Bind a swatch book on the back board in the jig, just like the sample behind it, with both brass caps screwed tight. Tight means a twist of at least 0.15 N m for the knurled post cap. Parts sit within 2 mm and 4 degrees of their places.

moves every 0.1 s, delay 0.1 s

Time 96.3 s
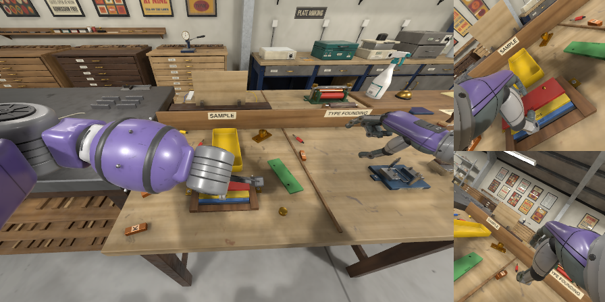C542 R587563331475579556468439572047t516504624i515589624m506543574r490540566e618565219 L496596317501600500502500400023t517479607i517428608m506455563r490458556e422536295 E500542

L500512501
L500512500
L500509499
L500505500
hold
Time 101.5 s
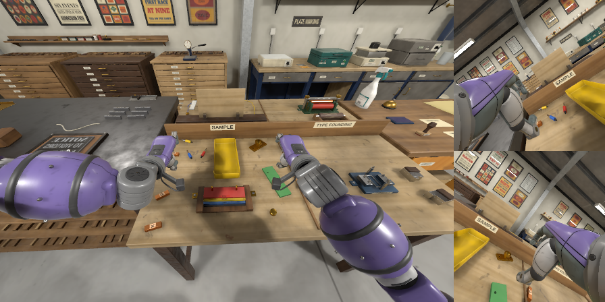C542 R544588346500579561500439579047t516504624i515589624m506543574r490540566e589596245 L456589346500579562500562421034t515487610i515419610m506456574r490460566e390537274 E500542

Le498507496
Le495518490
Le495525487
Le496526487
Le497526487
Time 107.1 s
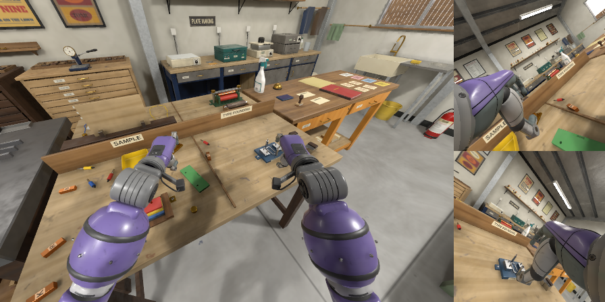C542 R544589346500579561500439579047t516504624i515589624m506543574r490540566e560608241 L456589346500578562500562422034t515487610i515419610m506456574r490460566e426606237 E500542

B497469418
B498470420
B498470420
B498471423
B498472425
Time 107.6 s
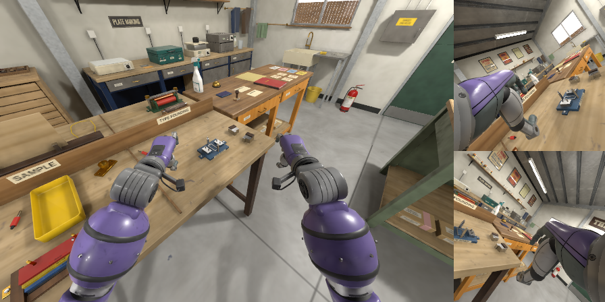C542 R544589346500579561500439579047t516504624i515589624m506543574r490540566e561608241 L456589346500578562500562422034t515487610i515419610m506456574r490460566e426606237 E500542

B498473429
B499475434
B499477439
B499480446
B499482453
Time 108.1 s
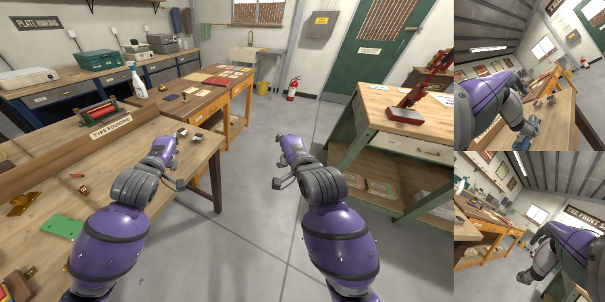C542 R544589346500579561500439579047t516504624i515589624m506543574r490540566e561608240 L456589346500578562500562422034t515487610i515419610m506456574r490460566e426606238 E500542

B499485459
B500488468
B500491476
B500493483
B500496491
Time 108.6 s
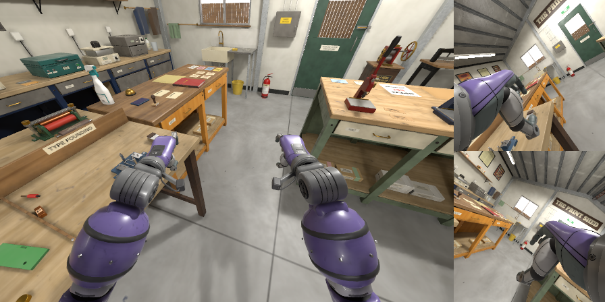C542 R544589346500579561500439579047t516504624i515589624m506543574r490540566e562608239 L456589346500578562500562422034t515487610i515419610m506456574r490460566e427606239 E500542

B501499498
B505500500
B510499499
B515497499
B519495498
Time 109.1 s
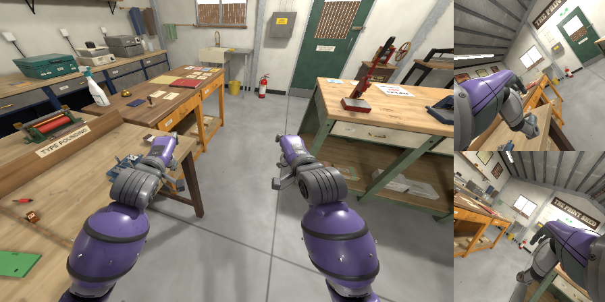C542 R544588346500579561500439579047t516504624i515589624m506543574r490540566e563608239 L456589346500578562500562422034t515487610i515419610m506456574r490460566e428606239 E500542

B523495498
B528494498
B533493497
B537493497
B541492497
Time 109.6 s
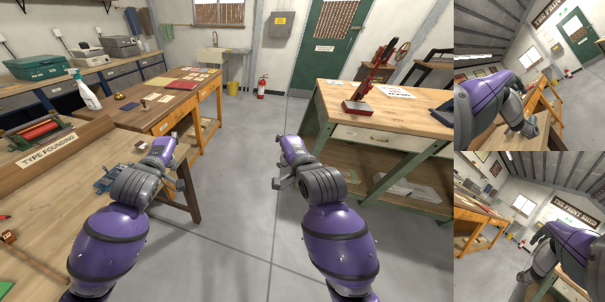C542 R544588346500579561500439579047t516504624i515589624m506543574r490540566e562608237 L456589346500578562500562422034t515487610i515419610m506456574r490460566e427606237 E500542

B545491496
B548490496
B552490496
B554489495
B557488495
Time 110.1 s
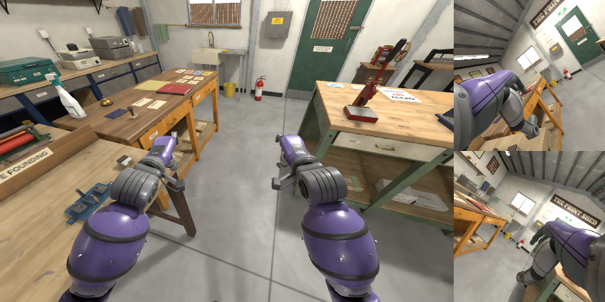C542 R544589346500579561500439579047t516504624i515589624m506543574r490540566e562608236 L456589346500578562500562422034t515487610i515419610m506456574r490460566e427606236 E500542

B561488495
B562488495
B565487494
B567486494
B568486495
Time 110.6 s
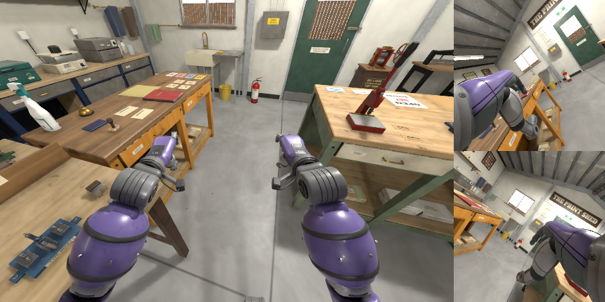C542 R544588346500579561500439579047t516504624i515589624m506543574r490540566e562608236 L456589346500578562500562422034t515487610i515419610m506456574r490460566e427606236 E500542

B569486495
B570486494
B571486494
B572485494
B573485494
